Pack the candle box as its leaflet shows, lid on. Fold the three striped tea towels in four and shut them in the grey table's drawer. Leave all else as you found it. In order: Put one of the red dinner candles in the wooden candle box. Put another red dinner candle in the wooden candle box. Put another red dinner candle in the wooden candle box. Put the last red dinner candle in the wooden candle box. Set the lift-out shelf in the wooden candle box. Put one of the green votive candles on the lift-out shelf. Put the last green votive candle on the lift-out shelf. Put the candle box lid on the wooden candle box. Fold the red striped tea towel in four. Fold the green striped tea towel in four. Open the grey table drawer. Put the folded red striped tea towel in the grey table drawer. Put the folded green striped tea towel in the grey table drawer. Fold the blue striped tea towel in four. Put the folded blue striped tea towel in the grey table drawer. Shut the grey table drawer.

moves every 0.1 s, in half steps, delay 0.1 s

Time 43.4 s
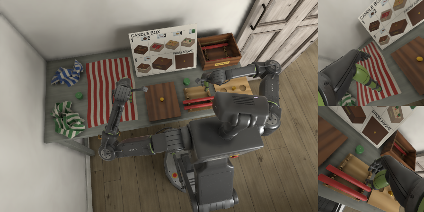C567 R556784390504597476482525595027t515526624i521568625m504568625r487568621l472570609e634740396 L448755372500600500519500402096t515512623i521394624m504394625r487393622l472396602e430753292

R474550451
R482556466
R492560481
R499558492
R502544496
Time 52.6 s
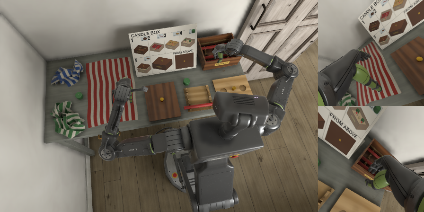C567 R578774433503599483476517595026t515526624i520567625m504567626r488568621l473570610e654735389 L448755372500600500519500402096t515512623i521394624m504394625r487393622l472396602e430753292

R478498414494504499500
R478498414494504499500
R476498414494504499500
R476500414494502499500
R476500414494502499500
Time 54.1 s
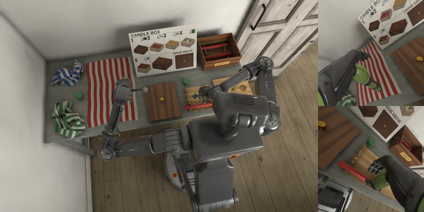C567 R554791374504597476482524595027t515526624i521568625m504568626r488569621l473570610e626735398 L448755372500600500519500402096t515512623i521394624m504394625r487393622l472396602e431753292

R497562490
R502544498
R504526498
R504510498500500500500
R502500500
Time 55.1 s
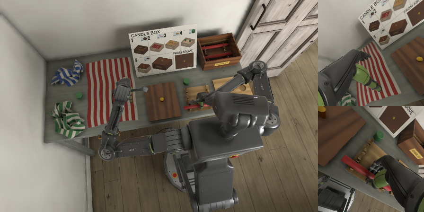C567 R553804372504597476482525595018t515530625i521563626m504562626r488564621l473564610e622744398 L448755372500600500519500402096t515512623i521394624m504394625r487393622l472396602e430753292

Rt500507498i499497499m500498499r500493500
Rt501514496i499495498m500497498
Rt502519494i499492497m500495497r500498499
Rr500497499
Rt501518494i500491497m501495498l500499500
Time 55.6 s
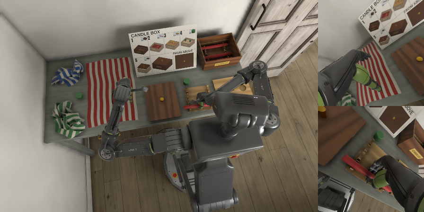C567 R553804372504597476482525595015t516531624i521562625m504561625r487560621l473559610e622744398 L448755372500600500519500402096t515512623i521394624m504394625r487393622l472396602e430753292

Rr501498499
Rr501497499
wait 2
R502488500
R502476500
R502456500
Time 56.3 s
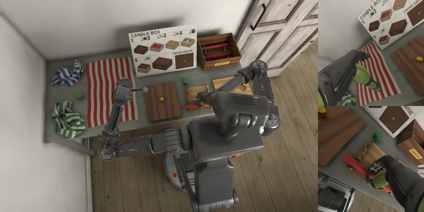C567 R553802372504597476482525595015t516532624i521562625m504561625r488560622l473558610e623742398 L448755372500600500519500402096t515512623i521394624m504394625r487393622l472396602e430753292

R502440502
R512438515
R522446532
R534460551
R542472568
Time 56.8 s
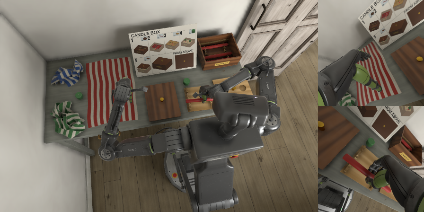C567 R557787379504597476482525595015t516532624i521562625m504561625r488560622l473558610e631733397 L448755372500600500519500402096t515512623i521394624m504394625r487393622l472396602e430753292

R544478574
R544480574
R546482573
R546482573
R544480574
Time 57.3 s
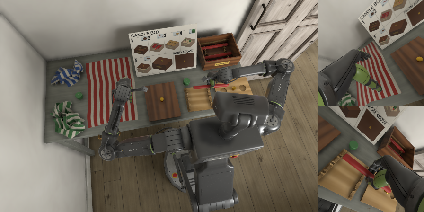C567 R570782400504597475482525595015t516532624i521562625m504561625r488560622l473558610e650730391 L448755372500600500519500402096t515512623i521394624m504394625r487393622l472396602e431753292

R546480573
R546480573t499517495
R544480574
R544482574
R540484574
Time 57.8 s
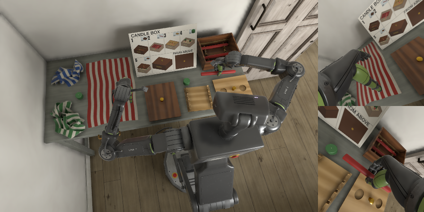C567 R582777421504597475482525595015t516531624i521562625m504561625r488560622l473558610e658729386 L448755372500600500519500402096t515512623i521394624m504394625r487393622l472396602e431753292

R529488577506500501500
R515494581512498503500
R507502582516496502500
R503504584519496504500
R501504584517498504500
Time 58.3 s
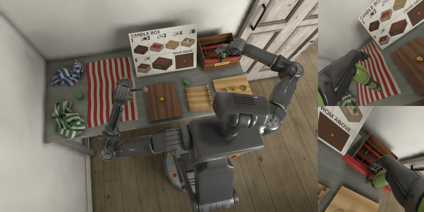C567 R586777445503599485479515597015t516531624i521562625m504561625r488560622l473558610e656730388 L448755372500600500519500402096t515512623i521394624m504394625r487393622l472396602e431753292

R499504583517498504500
R499504585519496504500
R501504582519496504500
R500504574517498504500
R499504564514498502500
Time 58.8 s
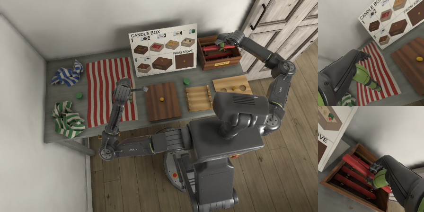C567 R586779468499600500476500597015t516531624i521562625m504561625r488560622l473558610e648733392 L448755373500600500519500402096t515512623i521394624m504394625r487393622l472396602e431753292

R499500544510498503500
R499498524
R499498510504500502500
hold
hold
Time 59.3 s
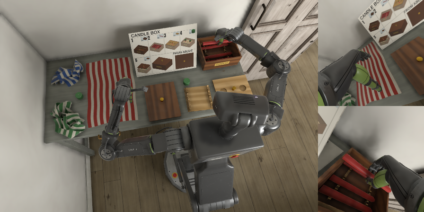C567 R585779476498600505475495597015t516531624i521562625m504561625r488560622l473558610e645734393 L448755372500600500519500402096t515512623i521394624m504394625r487393622l472396602e431753292

R502504498
R502512500500498500500
R502524500498496500500
R502536500498494498500t498517494i500492498
R502544500498494498500
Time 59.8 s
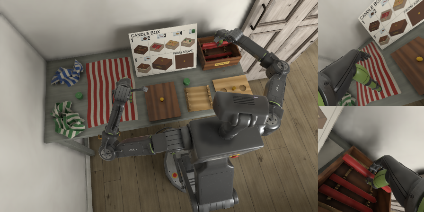C567 R586785476499600504472496596015t516531624i521562625m504561625r488560622l473558610e644737393 L448755372500600500519500402096t515512623i521394624m504394625r487393622l472396602e431753292

R502548500498496500500
R502552500
R502552498
R502546498
R502540498
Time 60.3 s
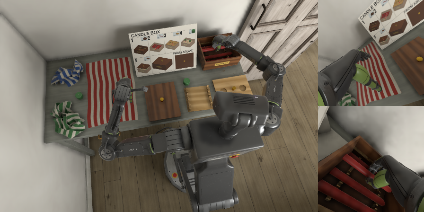C567 R586799476499600502471497596015t516532624i522562625m504561625r488560622l473558610e643743393 L448755372500600500519500402096t515512623i521394624m504394625r487393622l472396602e431753292

R502526498
R502518498t499513496i499494498m500497499
Rt500505499i500498500m500499500r500499500
R504518498t500499500i500502500m500502500r500502500l500501500
Rt500498500i501504500m500505501r500504500l500504500
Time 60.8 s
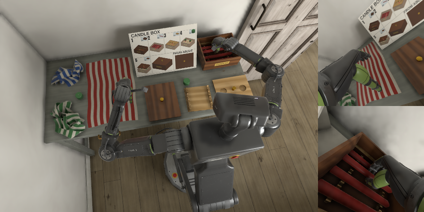C567 R585801476498600505471495595017t516529625i521562626m504560625r488560621l473558610e643745393 L448755372500600500519500402096t515512623i521394624m504394625r487393622l472396602e431753292

Rt500498500i500504500m500505501r500504500
Ri500502500
Rt500499499i500502500m500507501r500503500l500502500
Rm500508502
Rm501509502
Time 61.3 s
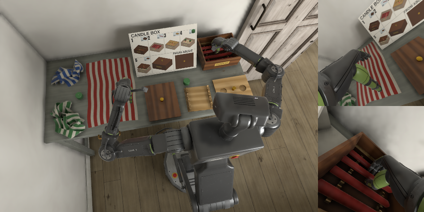C567 R585801476498600505471495595022t516526624i522566625m504561623r488565621l473562610e643745393 L448755372500600500519500402096t515512623i521394624m504394625r487393622l472396602e431753292

Rm501510503
Rm501511504
Rt499500500m500511504
Rm500512504
Rm500513504
hold
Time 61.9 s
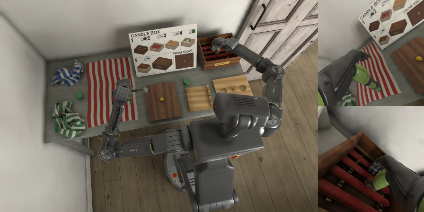C567 R586801476499600505471495596024t515526624i522567625m505562624r488566621l473563610e643745393 L448755372500600500519500402096t515512623i521394624m504394625r487393622l472396602e431753292

Rm500514504
R502506500t501501500m500515504
R502494500m500515504
R500470502m500514503
R500444500498498500500t500499500i500501500m500513503r500502500l500507500
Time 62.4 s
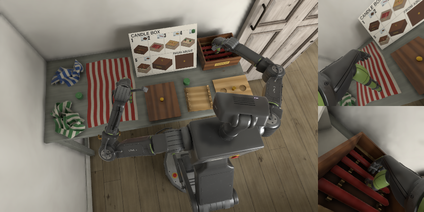C567 R586799476499600503471496596028t516527624i522567625m505572627r488566621l473563610e643743393 L448755372500600500519500402096t515512623i521394624m504394625r487393622l472396602e431753292

R501422494t499499500m499506501l500508500
R505412487i499501500m499494498r500503500l500507500
R508416477m500491497e521456494
R513432468t500498500i499502500m500494498r500503500l500503500
R519458452498500500500i500502500
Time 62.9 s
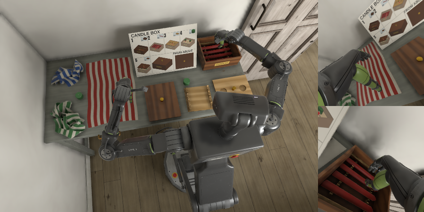C567 R586780473499600503470496595029t515526624i521568625m504571626r488569621l472571610e647735392 L448755372500600500519500402096t515512623i521394624m504394625r487393622l472396602e431753292

R525480433496498498500t500497500i500503500m500501499r500503500l500503500
R530492422496498498500
R531496418496498500500t500497500i500503500m500502500r500503500l500503500
R533498416494498501500
R533500414494498499500t500497500i500503500m500503500r500503500l500503500
